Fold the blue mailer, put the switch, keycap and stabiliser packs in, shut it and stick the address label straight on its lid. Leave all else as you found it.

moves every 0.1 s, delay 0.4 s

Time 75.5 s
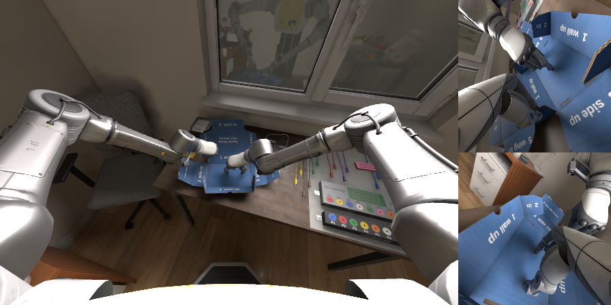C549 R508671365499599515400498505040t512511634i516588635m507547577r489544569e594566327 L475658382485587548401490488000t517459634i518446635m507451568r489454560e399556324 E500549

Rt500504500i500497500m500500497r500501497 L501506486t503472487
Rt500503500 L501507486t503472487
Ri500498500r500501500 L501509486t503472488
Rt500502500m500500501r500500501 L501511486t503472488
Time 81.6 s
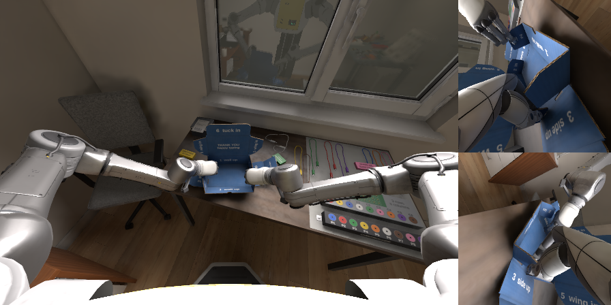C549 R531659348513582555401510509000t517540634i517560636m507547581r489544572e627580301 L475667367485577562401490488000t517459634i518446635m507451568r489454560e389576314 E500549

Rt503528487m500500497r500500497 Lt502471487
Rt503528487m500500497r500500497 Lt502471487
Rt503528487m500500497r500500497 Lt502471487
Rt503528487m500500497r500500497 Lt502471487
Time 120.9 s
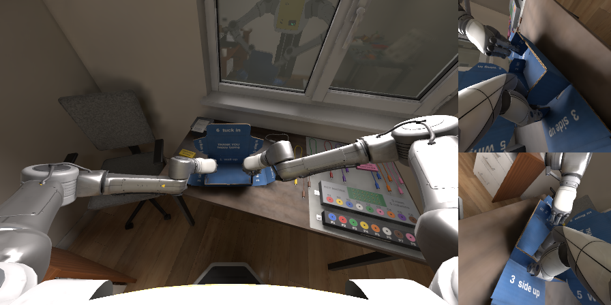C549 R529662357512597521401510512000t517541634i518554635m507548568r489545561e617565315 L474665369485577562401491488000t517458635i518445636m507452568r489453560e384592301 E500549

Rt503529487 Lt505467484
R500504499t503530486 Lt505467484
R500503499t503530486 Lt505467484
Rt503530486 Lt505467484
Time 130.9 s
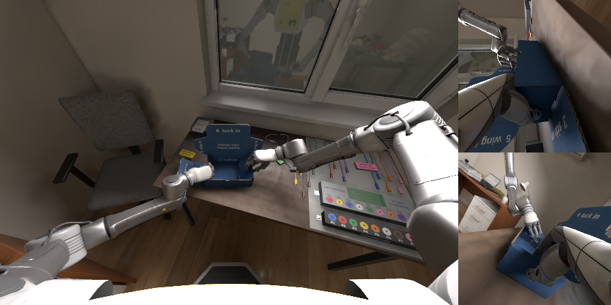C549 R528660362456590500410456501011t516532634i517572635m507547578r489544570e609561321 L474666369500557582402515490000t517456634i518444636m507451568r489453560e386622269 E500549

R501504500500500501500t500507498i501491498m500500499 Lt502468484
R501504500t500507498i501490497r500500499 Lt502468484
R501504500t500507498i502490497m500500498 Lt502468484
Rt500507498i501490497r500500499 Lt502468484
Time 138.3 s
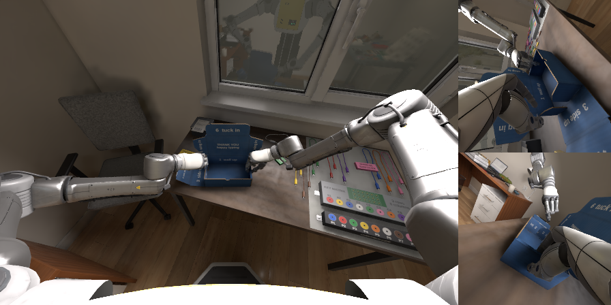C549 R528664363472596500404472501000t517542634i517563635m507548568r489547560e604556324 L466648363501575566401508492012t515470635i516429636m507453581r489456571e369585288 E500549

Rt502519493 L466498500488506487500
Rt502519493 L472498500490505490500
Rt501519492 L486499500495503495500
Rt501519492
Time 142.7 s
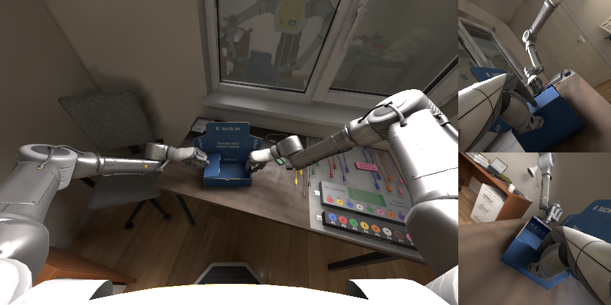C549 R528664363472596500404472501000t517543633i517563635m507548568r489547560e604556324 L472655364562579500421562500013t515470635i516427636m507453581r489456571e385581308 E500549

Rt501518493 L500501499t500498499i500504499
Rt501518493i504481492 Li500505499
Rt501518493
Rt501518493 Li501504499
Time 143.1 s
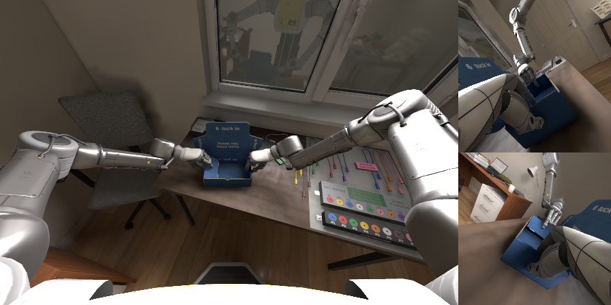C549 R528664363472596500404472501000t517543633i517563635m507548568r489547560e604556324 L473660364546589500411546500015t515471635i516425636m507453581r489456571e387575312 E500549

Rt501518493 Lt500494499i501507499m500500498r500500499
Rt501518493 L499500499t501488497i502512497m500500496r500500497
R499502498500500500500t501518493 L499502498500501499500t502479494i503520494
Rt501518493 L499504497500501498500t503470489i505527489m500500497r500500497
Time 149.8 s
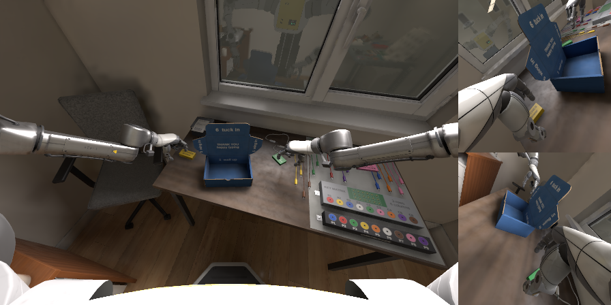C549 R571649366493599512412488545045t512509634i516593635m507547580r489543571e636543298 L439647376511599504429510431042t512490634i516409635m506453580r489457571e371548302 E500549

R552501504501517494500 L505506532499483505500
R552502504501518494500 L503504519500490503500
R551501504502517493500 L501501506
R551501503502517493500
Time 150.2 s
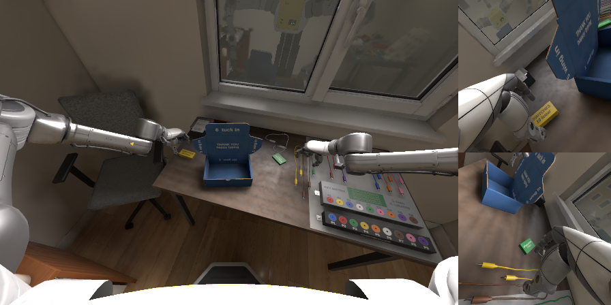C549 R597650368506599514427495568045t512509634i516593635m507547580r489543571e645547285 L440651392504600501452502413042t512490634i516409635m506453580r489457571e381549312 E500549

R550500504502517493500
R551501504502517493500
R551502505502517493500
R552502505501517493500
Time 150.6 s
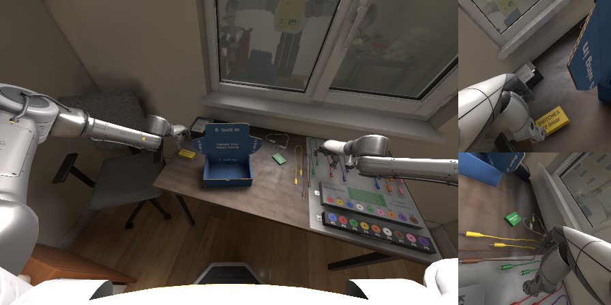C549 R619651370519598512446500584045t512509634i516593635m507547580r489543571e649551275 L441653398500600500462500407042t512490634i516409635m506453580r489457571e388550317 E500549

R551501505501517493500
R551501505502517493500
R550501505502517493500
R551501505501517493500e494513512
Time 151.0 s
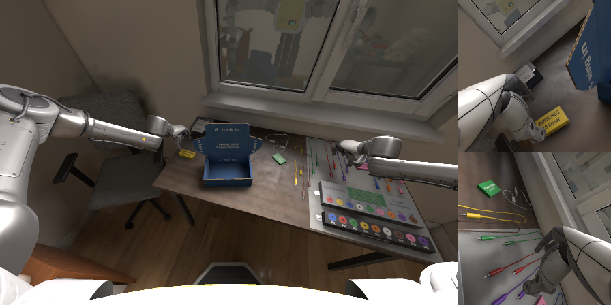C549 R642651372530595508469502595045t512509634i516593635m507547580r489543571e650555271 L441653399500600500462500407042t512490634i516409635m506453580r489457571e388550318 E500549

R551501505501517493500e492513516
R551502506502517493500e490516518 L499499499500499500500
R546501505502516493500
R527500503501510495500
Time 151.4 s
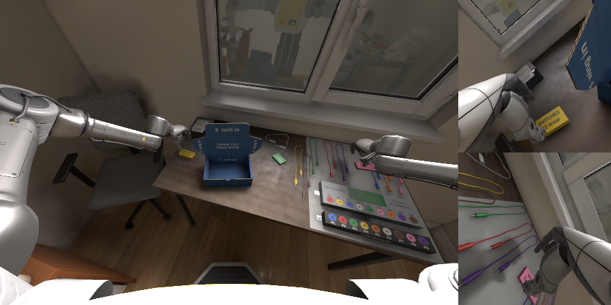C549 R665652374539592500494502600045t512509634i516593635m507547580r489543571e650559272 L441653399500600500462500407042t512490634i516409635m506453580r489457571e388550318 E500549

hold
hold
hold
hold
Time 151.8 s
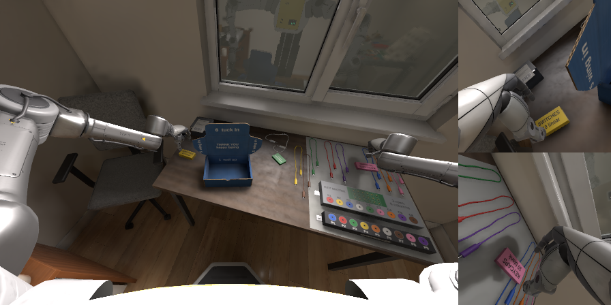C549 R686653376546588492518500598045t512509634i516593635m507547580r489543571e646564278 L441653398500600500463500407042t512490634i516409635m506453580r489457571e388550317 E500549

hold
R498499500 L499500499
L498500499
hold
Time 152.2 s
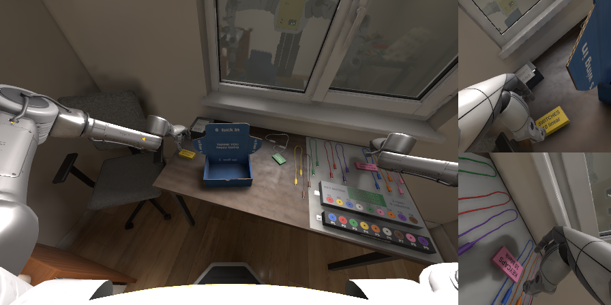C549 R686653376547588491519500598045t512509634i516593635m507547580r489543571e646565279 L441653399500600500463500407042t512490634i516409635m506453580r489457571e388550318 E500549

hold
hold
L500516497500501500500
L501532496
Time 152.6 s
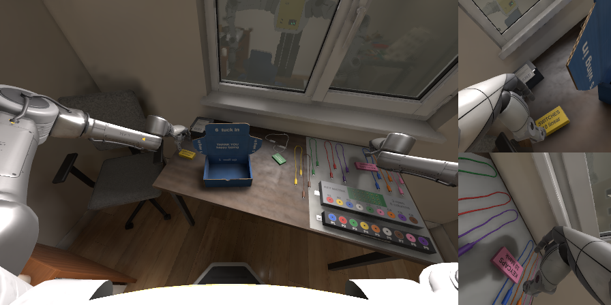C549 R686653376547588491519500598045t512509634i516593635m507547580r489543571e646565279 L441653399500600500463500407042t512490634i516409635m506453580r489457571e388550317 E500549

L501536495
L501530497
L500524498
L500520498
L499512498
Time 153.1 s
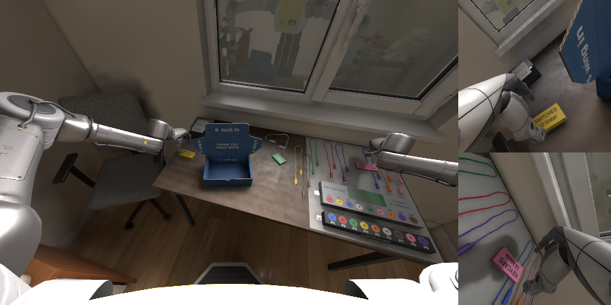C549 R686653377547588491519500598045t512509634i516593635m507547580r489543571e646565279 L441659398500600500462500407042t512490634i516409635m506453580r489457571e389556318 E500549

hold
hold
hold
hold
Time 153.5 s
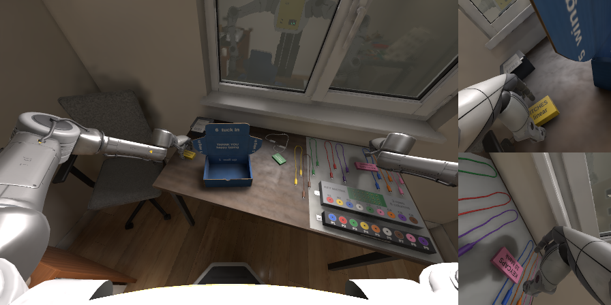C549 R686653376547588491519500598045t512509634i516593635m507547580r489543571e646565279 L441671397500600500462500407042t512490634i516409635m506453580r489457571e390567317 E500549

hold
L499499499
hold
L499498499
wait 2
Li500502500
Lt500497500i500505500
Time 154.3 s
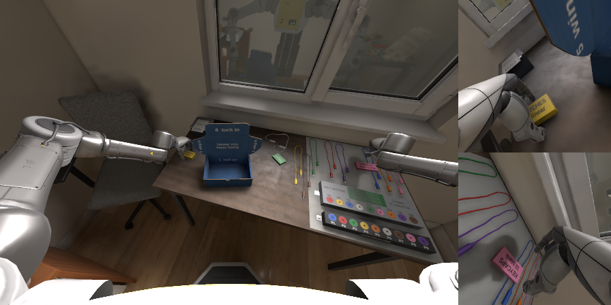C549 R686653376547588491519500598045t512509634i516593635m507547580r489543571e646565279 L441672397500600500462500407042t512490634i516409635m506453580r489457571e390568316 E500549

Li500505500
Li500505500
Li500505500
Lt500498500i500505500
Li500505500
Lt500498500i500505500
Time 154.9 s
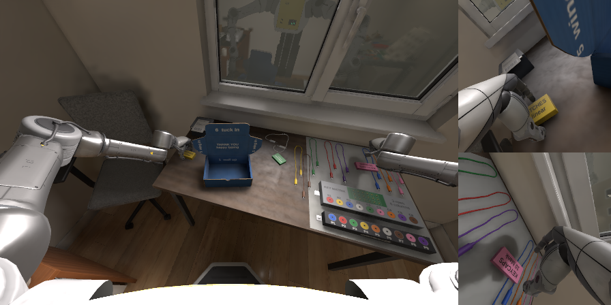C549 R686653376547588491519500598045t512509634i516593635m507547580r489543571e646565279 L441671397500600500462500407040t512488634i516412635m506453580r489457571e390568316 E500549

Lt500497500i500505500
Li500505500
Lt501496500i500505500
Lt501496500i500505500
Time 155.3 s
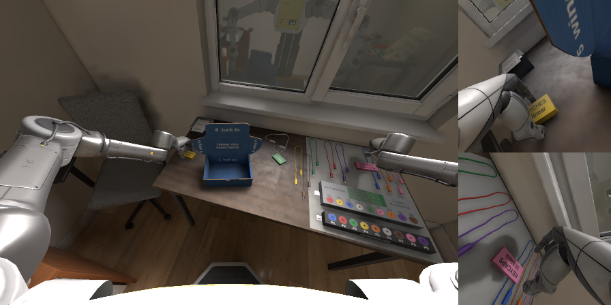C549 R686653376547588491519500598045t512509634i516593635m507547580r489543571e646565279 L441671397500600500462500407034t513486634i516418635m506453580r489457571e390568316 E500549

Lt501495500i500505500
Lt500499500i500501500
Lt500495499i500505499r500500499
Lt501490498i501510497m500500497r500500497
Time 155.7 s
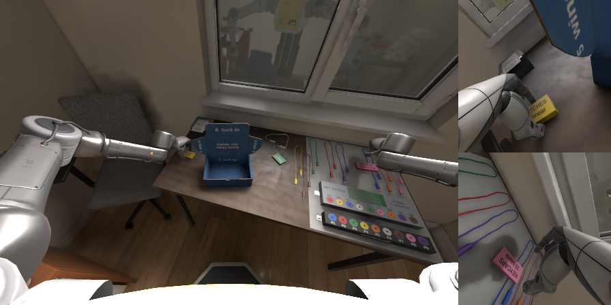C549 R686653376547588491519500598045t512509634i516593635m507547580r489543571e646565279 L441671397500600500462500407028t513483634i517424636m506453580r489457571e390568316 E500549

Lt501488498i501512497
Lt500489498m500500496r500500497
Lt500488498i501512497m500500497r500500497
Lt500488498m500500497r500500497
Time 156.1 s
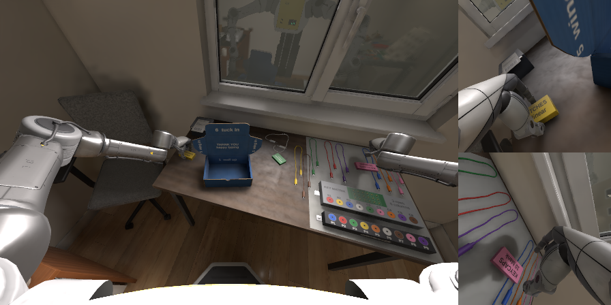C549 R686653376547588491519500598045t512509634i516593635m507547580r489543571e646565279 L441671397500600500462500407025t513481634i516426636m506453580r489456571e390568316 E500549

Lt500488498m500500497r500500497
L499496499t501488498m500500497r500499497
L499480499t501488498m500500497r500499497
L499463498500501500500t500488498m500500497r500499497e497466505
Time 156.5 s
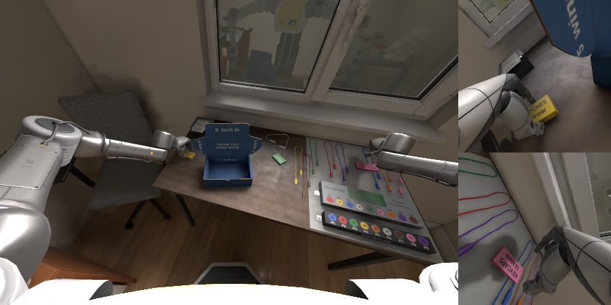C549 R686653376547588491519500598045t512509634i516593635m507547580r489543571e646565279 L441671397500600500462500407024t514480634i516427635m507453575r489456567e390568316 E500549

L498456492500502500500t500488498m500500497e493459502
L496460484500504500500t500488498m500499498r500499498e490459497
L492469471500509500500t500488498m500499498e482467489
L489478459499513499500t500488498m500499499r500498499e474476480
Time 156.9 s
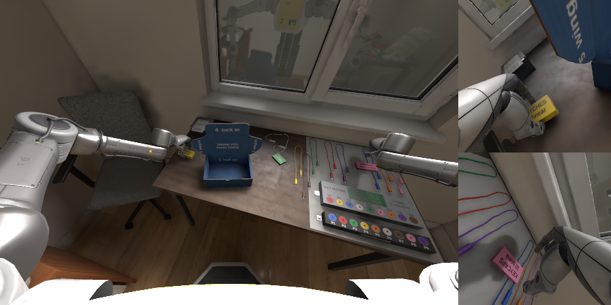C549 R686653376547588491519500598045t512509634i516593635m507547580r489543571e646565279 L441666397500600500462500407023t514480634i516427635m507453571r489455563e389565316 E500549

R498498499 L486485449499515499500t500488498e470480474
L487486446499516500500t500488498e472480473
L493489449499517500500t500488498e480483478
L502491457499517499500t500488498
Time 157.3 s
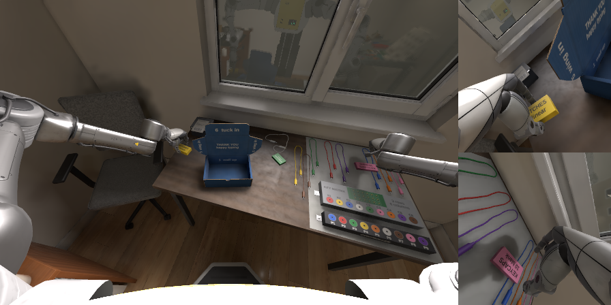C549 R686653376547588491519500598045t512509634i516593635m507547580r489543571e646565279 L439651389499600501454501411024t514480634i516427635m507452568r489454561e383549314 E500549

L517494469498517499500t499488498
L532495482499517500500t499488498
L546498492499518500500t499488498
L554499498499517500500t499488498
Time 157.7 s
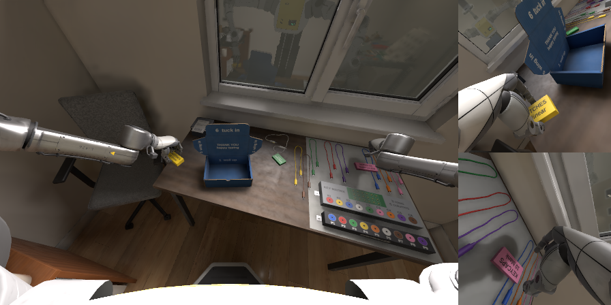C549 R686653377547588491519500598045t512509634i516593635m507547580r489543571e646565279 L436646369500600501435501424024t514480634i516427635m507452568r489453560e371542302 E500549

L557499501499517500500t499488498
L557499502500517500500t499488498
L556499502500517500500t499488498
L556498502500516499500t499488498
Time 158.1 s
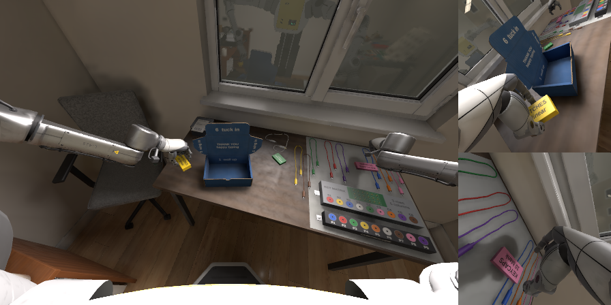C549 R686653377547588491518500598045t512509634i516593635m507547580r489543571e646565279 L451644362500600500418500443024t514480634i516427635m507452568r489453560e375538306 E500549

L556498502500516499500t499488498
L556499502500516500500t499488498
L556499502501517500500t498488498
L554500501501516499500t498488498
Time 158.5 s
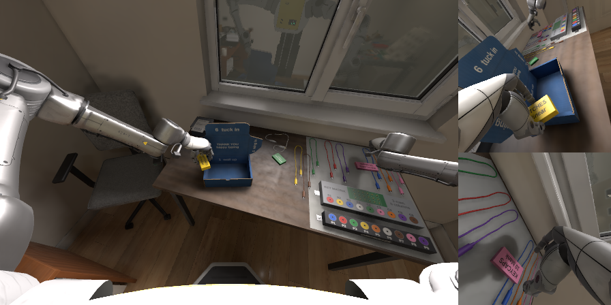C549 R686653377547588491519500598045t512509634i516593635m507547580r489543571e646565279 L472644363500600500408500461024t514480634i516427635m507452568r489453560e393536320 E500549

L543508501500512499500t498488498
L529519500500508500500t498488498
L514531499500505500500t498488498
L503537499t498488498
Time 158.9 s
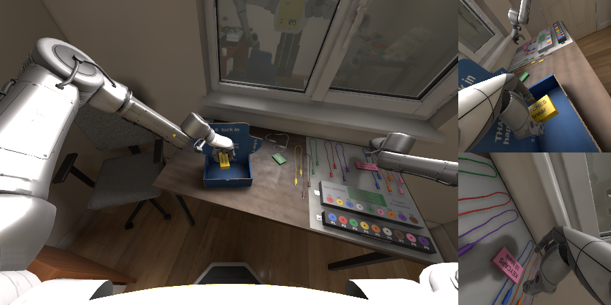C549 R686653376547588491519500598045t512509634i516593635m507547580r489543571e646565279 L499644365500600500401500488024t514480634i516427635m507452568r489453560e416534330 E500549

L498539499501500499500t498488498i502512497
L498536499t498488498
L499529499t498488498
L500520498t498488498
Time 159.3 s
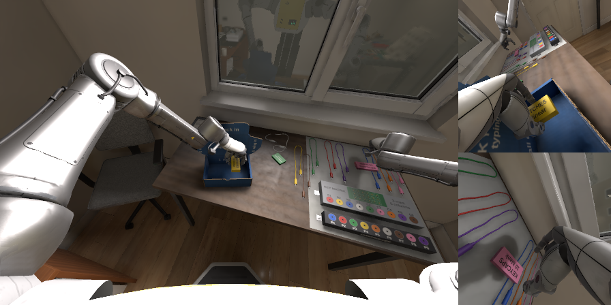C549 R685653376547588491519500598045t512509634i516593635m507547580r489543571e645565279 L510652365499600499400499499024t514480634i516427635m507452568r489453560e431541334 E500549

L499510499t498488498
Lt498488498
L499499499t498488498
Lt498488498
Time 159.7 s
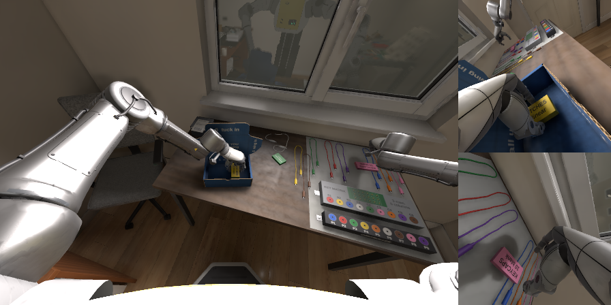C549 R686653376547588491519500598045t512509634i516593635m507547580r489543571e646565279 L510668365500600500400500499024t514480634i516427635m507452568r489453560e433556334 E500549

Lt498491499i501509498
Lt499497500i500503500
Lt500501500i500499500
hold
Li500499500
Lt500501500
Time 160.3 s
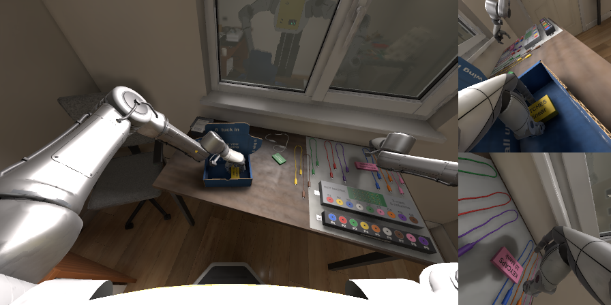C549 R686653376547588491519500598045t512509634i516593635m507547580r489543571e646565279 L510670366500600500400500499024t514480634i516427635m507452568r489453560e433559333 E500549

Lt499503500i500497500
Lt499505500i500493500m500501504r500501503
Lt499503500i500492500m500501507r500503506
Lt500500499m500502508r500503507
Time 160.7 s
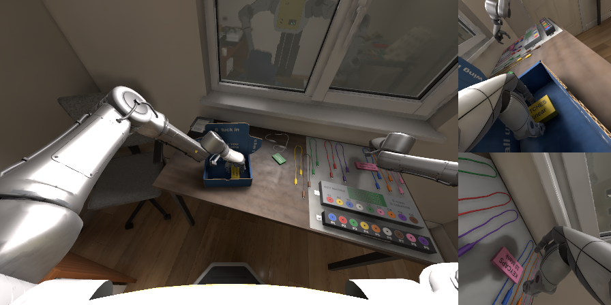C549 R686653376547588491519500598045t512509634i516593635m507547580r489543571e646565279 L510670365500600500400500499027t513482634i516425635m507452568r489453560e433559333 E500549

Lt500498500m500500507r500502507
Lt500497500m500500505
Lr500500503
L499496499m500500502
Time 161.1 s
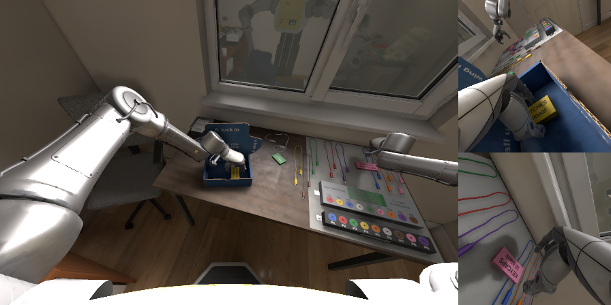C549 R686653376547588491519500598045t512509634i516593635m507547580r489543571e646565279 L510670366500600500400500499034t513486634i516419636m507453572r489455563e433559333 E500549

L499491499r500500501
L499482499
L499478499
L499484499
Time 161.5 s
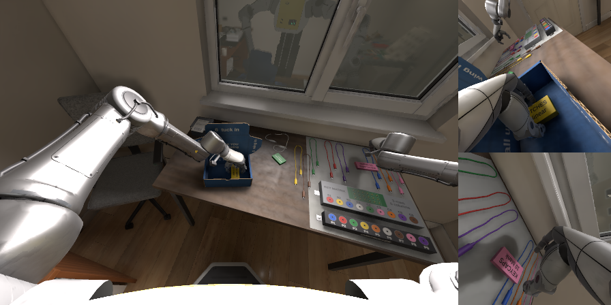C549 R686653376547588491519500598045t512509634i516593635m507547580r489543571e646565279 L510670366500600500400500499032t513483634i516416636m507453579r489457570e433559333 E500549

L499494498
hold
L499499499
R499501499 L499496499t500499500i500502500
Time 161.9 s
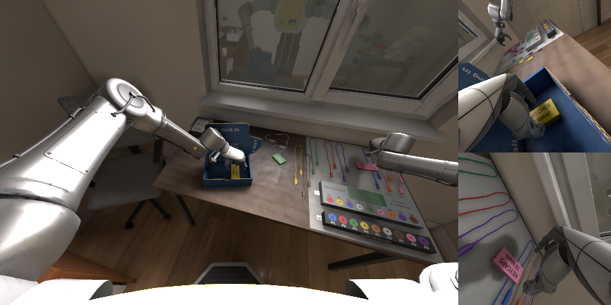C549 R686653376547588491519500598045t512509634i516593635m507547580r489543571e646565279 L510664366500600500400500499032t513483634i516416636m507453580r489457571e432553334 E500549

R500515499 L499482499t500496500i500505500
R500530499 L499467499i500505500
R500533499 L497461499501501500500t500496500i500506500
R500528499 L492463499501503499500t500497500
R499522499 L480469500504507497500t501497500
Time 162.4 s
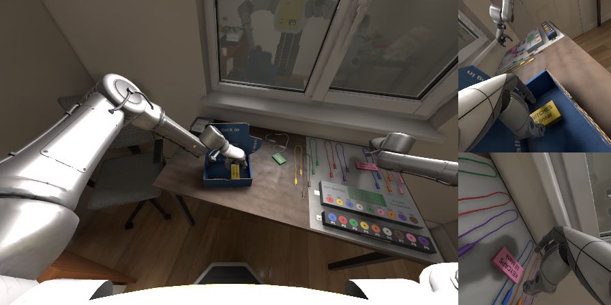C549 R686653376547588491519500598045t512509634i516593635m507547580r489543571e645565279 L510662365500600500400500499031t513483634i516416636m507453580r489457571e432551334 E500549

R498519498 L469476500507512496500t500499500i500503500
R498510499 L463480500508515496500t500495499i501507499m500500499r500500499
L462482500508516496500t500498500i500500499m500499500r500500501
L461482501509516495500i500498500
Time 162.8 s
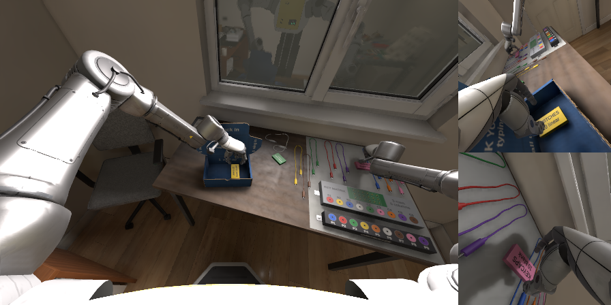C549 R686666377547588491519500598045t512509634i516593635m507547580r489543571e641576282 L508648365501600502400500501024t514478634i516423636m507453580r489457571e429539333 E500549

L461482501509516495500m500500501r500500501
L461482501509516495500
L461483501509516496500
L460483501509515496500
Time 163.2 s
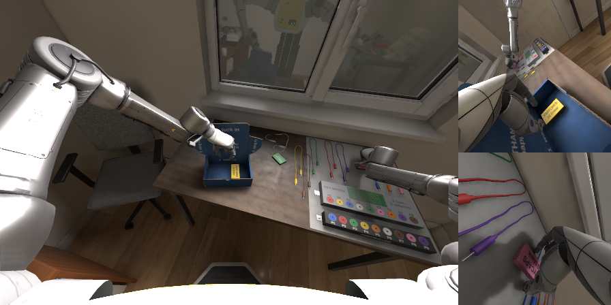C549 R686672377547588491519500598045t512509634i516593635m507547580r489543571e639581283 L496639366508599512402505520018t515474634i517427635m507453579r489457571e414533329 E500549

L460483501508516495500
L461483502508516495500
L461483502509516496500
L460483502509516496500
